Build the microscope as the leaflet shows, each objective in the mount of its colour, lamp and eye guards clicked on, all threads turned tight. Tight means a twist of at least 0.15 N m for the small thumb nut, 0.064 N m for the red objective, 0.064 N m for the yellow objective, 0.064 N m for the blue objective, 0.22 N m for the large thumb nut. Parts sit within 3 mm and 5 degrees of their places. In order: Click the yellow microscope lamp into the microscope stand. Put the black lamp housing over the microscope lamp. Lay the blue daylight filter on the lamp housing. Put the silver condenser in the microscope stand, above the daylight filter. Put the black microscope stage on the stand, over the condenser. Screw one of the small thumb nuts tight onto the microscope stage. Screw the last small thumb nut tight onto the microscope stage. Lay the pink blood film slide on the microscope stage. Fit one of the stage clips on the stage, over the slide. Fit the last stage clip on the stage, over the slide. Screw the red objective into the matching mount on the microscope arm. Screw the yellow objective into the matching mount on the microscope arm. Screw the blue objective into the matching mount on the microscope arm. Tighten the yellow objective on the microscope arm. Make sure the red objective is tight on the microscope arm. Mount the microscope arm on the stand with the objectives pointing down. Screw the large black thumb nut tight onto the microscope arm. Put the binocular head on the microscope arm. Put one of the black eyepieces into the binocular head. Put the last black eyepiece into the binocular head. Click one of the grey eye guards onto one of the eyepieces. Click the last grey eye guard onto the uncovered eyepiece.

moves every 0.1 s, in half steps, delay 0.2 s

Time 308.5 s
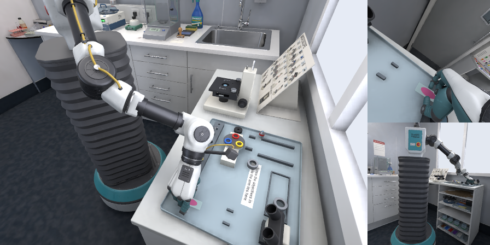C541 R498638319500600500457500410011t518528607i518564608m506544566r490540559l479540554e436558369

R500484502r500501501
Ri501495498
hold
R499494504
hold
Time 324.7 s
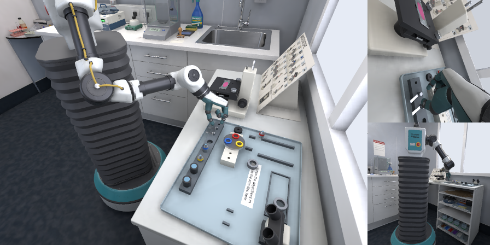C541 R529627397507594466597500523014t515527624i516566625m506544574r490540566l479539560e426575383

hold
R500512502500498498500
R500526502
R500530500
R500520502
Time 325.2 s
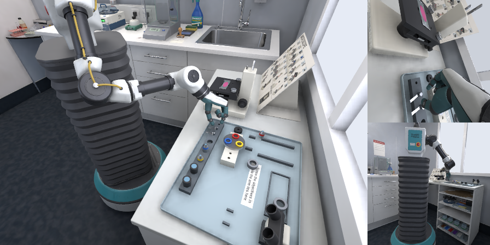C541 R529628397509594467597500525014t515527624i516566625m506544574r490540566l479539560e425576384

R500510502
hold
hold
hold
Rt500505500i500497500
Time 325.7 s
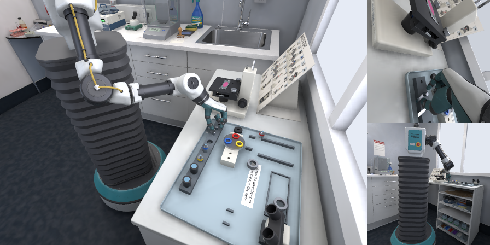C541 R530633397509594467597499525014t515527624i516566625m506544574r490540566l479539560e425578386

hold
Rt500505500i500496500
Rt500504500i500496500
Rt500504500i500496500
Rt499504500i500496500
Rt499504500i500496500
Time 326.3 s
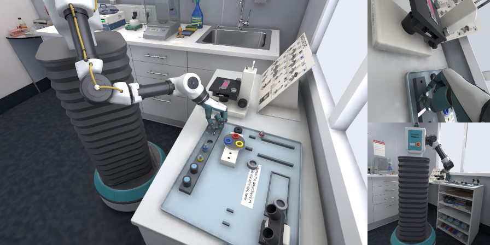C541 R530633397509594467597499525004t515534624i516561625m506544574r490540566l479539560e425578386

Rt500499500i501496500
R500498502t500503499i500498499
Rt501508498i501494498m500500498r500500498l500500498
Rt501513496i501491497m500500497r500500497
Ri502490497m500500497l501500497
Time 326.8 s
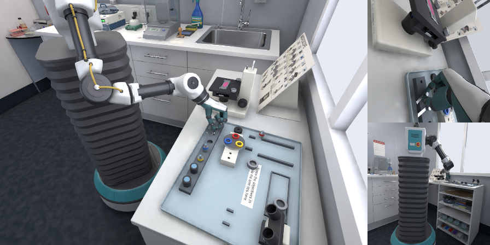C541 R530633397509594467597499525001t515535624i516558625m506544574r490540566l479539559e425578386

R500492502t502512496i502489496m500500497r500500497
R500484502m500500497r500500497l501500498
R499468504m500500497r500500497l500500498
R497448508m500500497r500500497l500500498
R489428525500502500500
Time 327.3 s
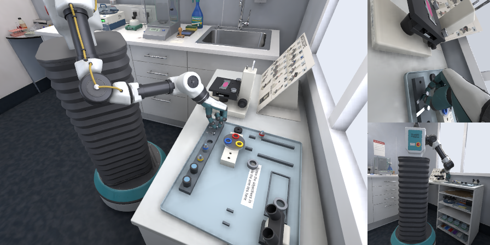C541 R530630397509594467597499525000t515536624i516558625m506544569r490540561l479539555e425577384

R477414551498508498500m500500497r500501497l500501498
R475408577497512495500
R483410595497512495500m500500497r500501498l500501498
R506422604498512498500
R534438608500514500500m500501498r500501498l500501498
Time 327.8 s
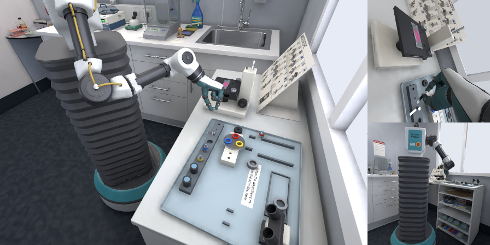C541 R525610411510593465598497519000t515536624i516558625m507544565r490541558l479541553e426580390

R563458601502512502500
R583474588501508504500
R588488564501506504500r499502499
R581498543502504502500
R559508524502502500500
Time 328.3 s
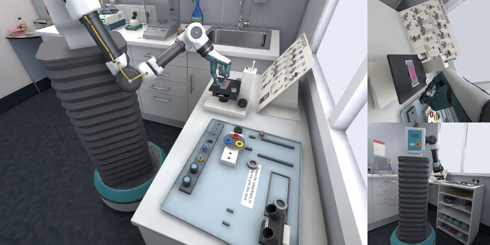C541 R541600434504594465600499510000t515536624i516558625m507545563r490542556l478541551e445587429

R529520512
R505520505
R498508502
hold
hold
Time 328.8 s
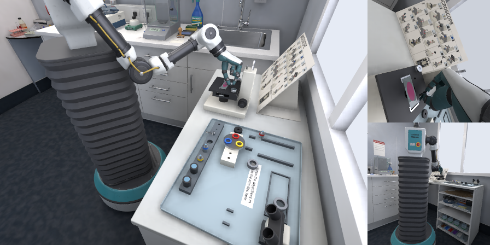C541 R549604437504594466600499509000t515536624i516558625m507545563r490543556l478542551e450585434

R498498500
hold
R496498499
R496496499
hold
hold
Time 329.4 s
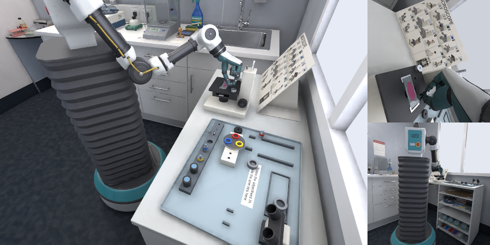C541 R549604437504594466600499509000t515536624i516558625m507545563r490543556l478542551e450585434

hold
R496498501500504498500
R494498501499508496500
R494498501499510494500
R494498501499510494500
hold
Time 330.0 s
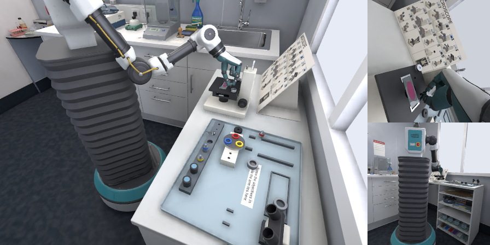C541 R548604437504594466600497505000t515536624i516558625m507545563r490543556l478542551e449585435

R496500501500504498500
R498504502
R498508502500500500500
R498508502
R498506502
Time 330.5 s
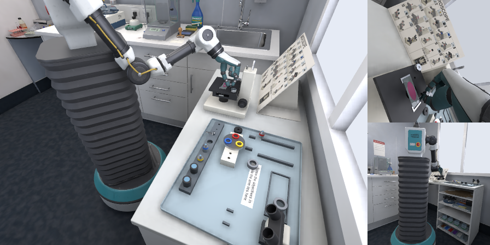C541 R548606437505594466600495501000t515536624i516558625m507545563r490543556l478542551e448586435

R498504502
hold
hold
hold
hold
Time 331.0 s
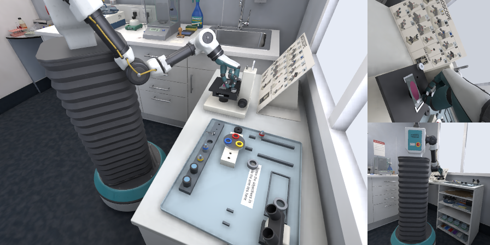C541 R548607437505594466600495501000t515537624i516558625m507545563r490543556l478542551e447586435

hold
R498494502
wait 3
Rt501506498i500495498
Rt500499500i500499500
Rt500498500i500502500
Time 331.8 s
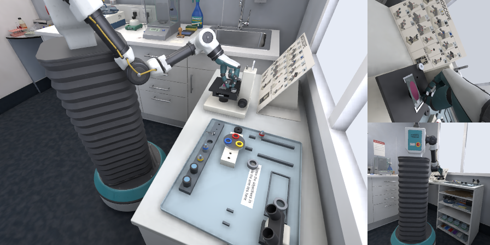C541 R548607437505594466600495501000t515536624i516558625m507545563r490543556l478542551e448586435

Rt500496500i500504500
Ri500504500
R498492502t500497500m500500501
R496474501t500497500i500501500m500500502r500499501l500499501
R492456499500502500500m500500503r500499502
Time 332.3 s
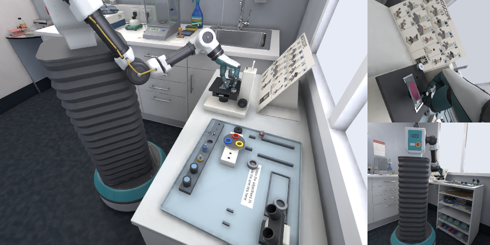C541 R548607437505594465600495501007t515532624i516563625m507545563r490543556l478542551e448586435

R475456491502514498500i499500500m500499506r500498506l501498505
R455472478506526497500m500499504r500499504l501499504
R430488462511540493500m500501504l501498504
R420496449513550492500m500499504r500498504l500500504
R420504437515558492500
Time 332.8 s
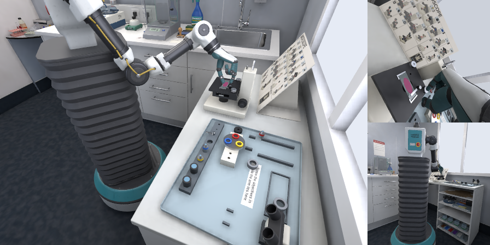C541 R540600433502595469599493485009t515530624i515564625m507544569r490541561l478539555e444587433

R431510428517562492500m499499504l500501503
R444520422517562492500r500500502
R457532413515562492500l501500501
R472544409515560494500r500501501
R486552409515558494500r500501501
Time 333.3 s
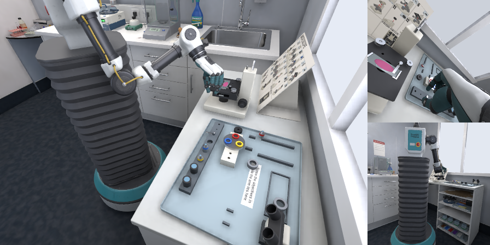C541 R524605414497599484577492436008t515530624i515563625m506543574r490539565l478540559e435589415

R497560415513554494500
R506562424511548493500
R512558439509538493500
R515548452509530495500
R511536467506522497500
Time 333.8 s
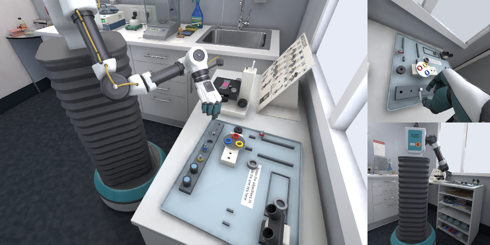C541 R523620394498600497541498409008t515530624i515563625m506544574r490540566l479539560e435583399

R507522479503514496500
R503512490500506498500
R500502498
hold
hold
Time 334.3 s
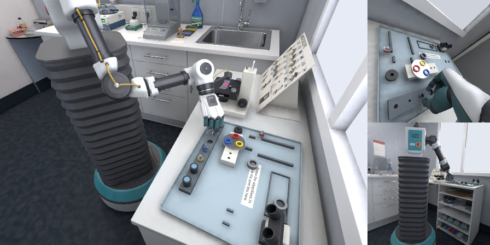C541 R525626388500600500531500405008t515530624i515563625m506544574r490540566l479539560e437582398

hold
hold
hold
R500498502
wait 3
R499512504t500497500i500503500
R501524504
R499528504
R500520502
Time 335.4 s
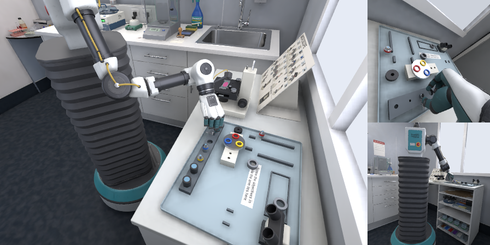C541 R525628389500600500531500405010t515529624i515565625m506544574r490540566l479539560e437583400

R500512502
hold
hold
hold
Rt500505500i500495500
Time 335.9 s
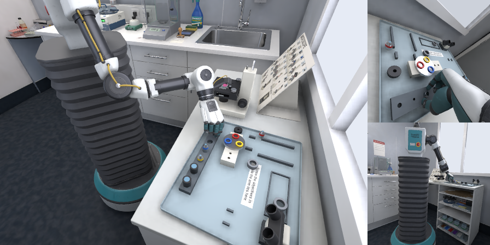C541 R526633389500600500531500405013t515527624i515566625m506544574r490540566l479539560e437583401

hold
Ri500495500
Rt500504500i500495500
Ri500495500
Rt500503500i501494500
Rt501500500i500498500
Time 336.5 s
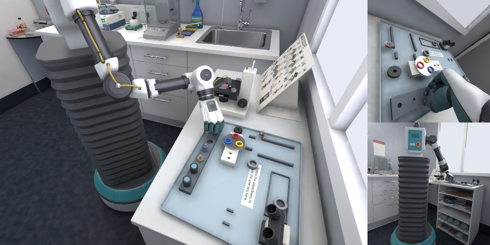C541 R526633389500600500531500405003t515534624i516559626m506544574r490540566l479539560e437583401

Rt501504499i501495498m500500499r500500499l500500499
Rt501509497i502491496m501500497r500500497l500500497
Rt501512496i502489495
R498492502i502490496m500500497r500500497
R498482502m500500497r500500497l501501498
